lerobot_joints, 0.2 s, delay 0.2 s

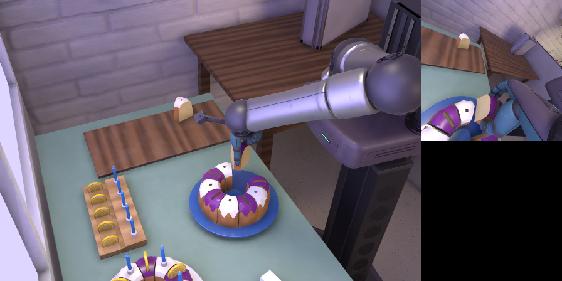R joints -67 65 -65 125 36 51 97, 330 -38 138, 0 0 -100, -49 -87 0, 52, tips 15 12 124, 24 78 125, 6 78 126, -10 42 59, -22 41 53. Torso joints 818. Base. Camera 658 795 945, -21 -73 -65, -96 29 0
{"j1.pos": -66.6, "j2.pos": 65.3, "j3.pos": -64.9, "j4.pos": 125.3, "j5.pos": 35.8, "j6.pos": 51.2, "j7.pos": 96.9, "grip.pos": 54, "thumb_x.pos": 15.0, "thumb_y.pos": 11.5, "thumb_z.pos": 124.3, "index_x.pos": 23.8, "index_y.pos": 77.8, "index_z.pos": 125.1, "middle_x.pos": 6.3, "middle_y.pos": 78.3, "middle_z.pos": 125.5, "ring_x.pos": -10.3, "ring_y.pos": 41.6, "ring_z.pos": 59.2, "little_x.pos": -21.7, "little_y.pos": 40.6, "little_z.pos": 53.4, "t1.pos": 818.1, "forward.pos": 0.0, "left.pos": 0.0, "turn_left.pos": 0.0}

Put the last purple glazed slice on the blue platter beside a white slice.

{"j1.pos": -62.3, "j2.pos": 71.1, "j3.pos": -57.1, "j4.pos": 122.2, "j5.pos": 40.3, "j6.pos": 47.3, "j7.pos": 98.0, "grip.pos": 39, "thumb_x.pos": 14.7, "thumb_y.pos": 16.2, "thumb_z.pos": 123.8, "index_x.pos": 23.6, "index_y.pos": 74.6, "index_z.pos": 124.8, "middle_x.pos": 6.3, "middle_y.pos": 76.1, "middle_z.pos": 125.2, "ring_x.pos": -10.6, "ring_y.pos": 41.9, "ring_z.pos": 59.2, "little_x.pos": -21.3, "little_y.pos": 40.6, "little_z.pos": 53.3, "t1.pos": 818.1, "forward.pos": -0.1, "left.pos": 0.0, "turn_left.pos": 0.0}
